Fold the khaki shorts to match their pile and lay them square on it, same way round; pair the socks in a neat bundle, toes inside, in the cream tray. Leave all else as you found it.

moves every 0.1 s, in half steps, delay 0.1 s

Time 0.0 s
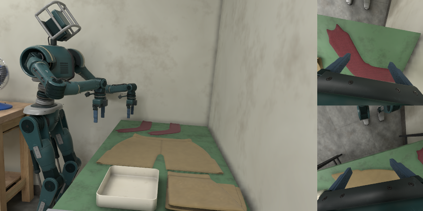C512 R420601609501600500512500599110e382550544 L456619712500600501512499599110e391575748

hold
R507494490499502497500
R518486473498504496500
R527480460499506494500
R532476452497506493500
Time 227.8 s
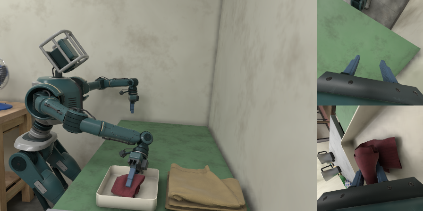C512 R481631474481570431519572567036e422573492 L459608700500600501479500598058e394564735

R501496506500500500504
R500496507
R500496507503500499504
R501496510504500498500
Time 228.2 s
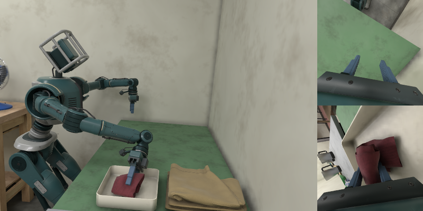C512 R481630475482570431519571568044e422572492 L459608700500600501479500598058e394564735

R501496510506500499505
R501496510507500500500
R499496512508500498506
R501496513509500497500
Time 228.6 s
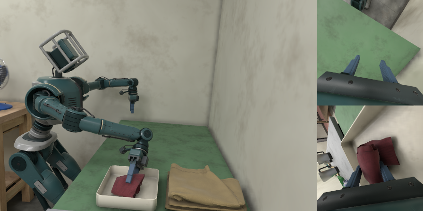C512 R481629478482574435520567571055e421571491 L459608700500600501479500598058e394564735

R501498513512500496506
R499498512514500497500
R499498512514500497507
R501500513515500496500
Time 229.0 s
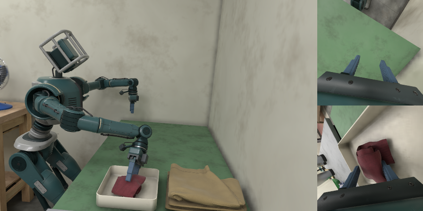C512 R481628480484580443521560578068e419571490 L459608700500600501479500598058e394564735

R501500513518500495507
R499500512518502495500
R499500512518502495507
R501500513515500496500
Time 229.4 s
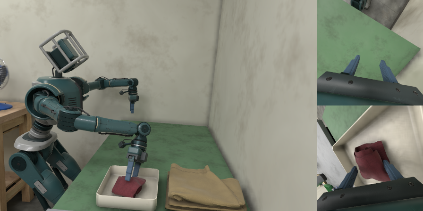C512 R482628483487587452524550584080e417570488 L459608700500600501479500598058e394564735

R501500513515500496508
R501500513518500495500
R501500513518500495507
R499502512515500496500
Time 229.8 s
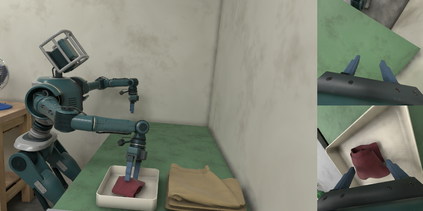C512 R482628486491593465525536590098e414570486 L459608700500600501479500598058e394564735

R499502512515500496500
R500500507
hold
hold
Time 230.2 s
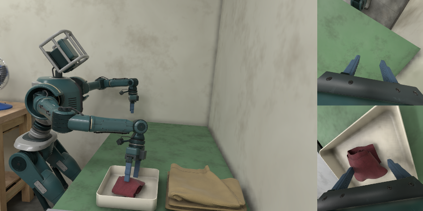C512 R482628488493595471526530592098e413571484 L459608700500600501479500598058e394564735

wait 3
R500494500502500501504
R500488500
R500482500503500499500
R499480497504500501500
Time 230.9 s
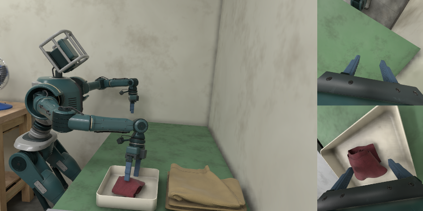C512 R482627487492596472526529592102e413570485 L459608700500600501479500598058e394564735

R499476497506500499500
R502472497508500496500
R502468497511500495500
R502466497512500493500
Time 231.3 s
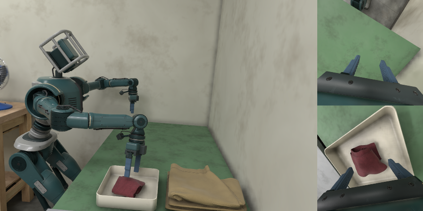C512 R482621487494597477526524594102e411568483 L459608700500600501479500598058e394564735

R502464497512500493500
R502464497512500493500
R502464497512498493500
R501466496509498494500
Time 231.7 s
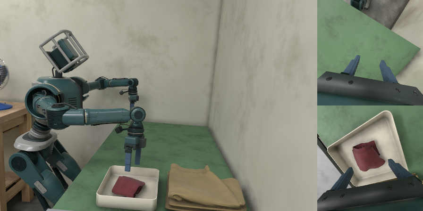C512 R482613486499599486527514595102e408566481 L459608700500600500479500598058e394564735

R499466497509500494500
R499466497509500494500
R499466497509498494500
R501466498508498496500
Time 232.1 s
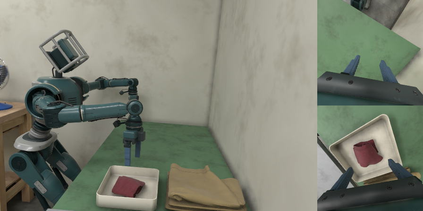C512 R482605485504600493526506596102e406564480 L459608700500600500479500598058e394564735

R501466498508498496500
R501468498506498494500
R499482497
R500494500
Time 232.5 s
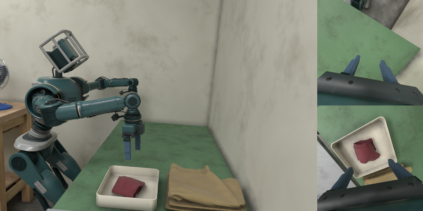C512 R482599485508600498525500597102e405563479 L459608700500600501479500598058e394564735

hold
hold
R494494506501500496508 L497498501500500500540
R487488508500498493500 L494494498500500500540
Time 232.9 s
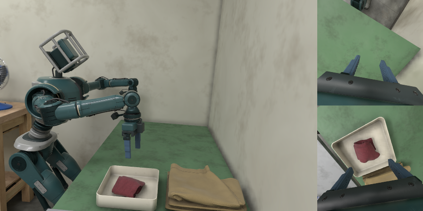C512 R482598486509600498525500597105e404563479 L459608700500600501479499598059e393564735

R483482511499496490500 L491492496500500500540
R481480514498496489500 L491490496500500500540
R478478514496496488500 L489490498500500500533
R476476515497496486500 L488488497
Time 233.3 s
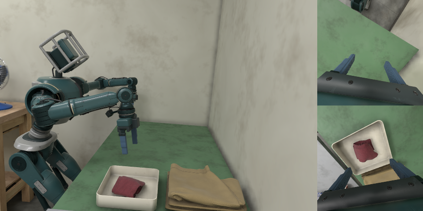C512 R478594488518598496522500598110e398563475 L457606699500600501479499598095e392564735

R474474517498496484500 L488488497
R475472519498496484500 L488488497
R475472519497494486500 L488488497
R476474518497494486500 L488488497
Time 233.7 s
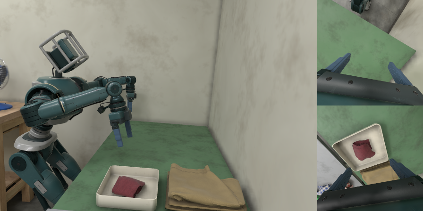C512 R472588492529595495519500598110e389563472 L454603699500600500479500598110e391564735

R478476514499496487500 L488490497
R479480513499498487500 L489492498
R482482512499496490500 L491492499
R486484510498496492500 L494492498
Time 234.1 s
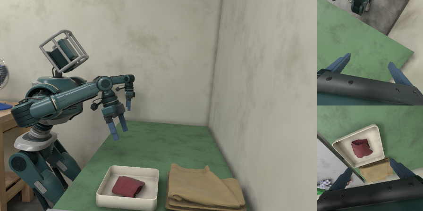C512 R468584495538592494516500599110e384563471 L452602698500600501479500598110e390563736

R492492504 L497496498
hold
R500500500
hold
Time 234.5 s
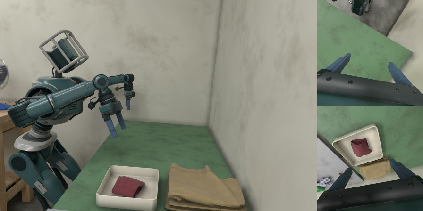C512 R466582496540591494515500599110e382563470 L452601698500600500479500598110e389563736

hold
hold
hold
hold
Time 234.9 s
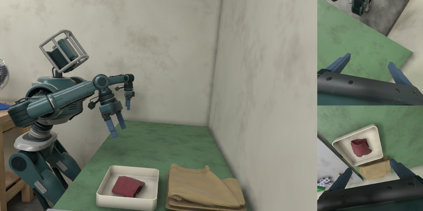C512 R466582496540591494515500599110e382563470 L452601698500600500479500598110e389563736

hold
hold
hold
hold
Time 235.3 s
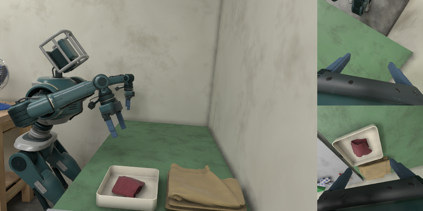C512 R466582496540591494515500599110e382563470 L452601698500600500479500598110e389563736

done
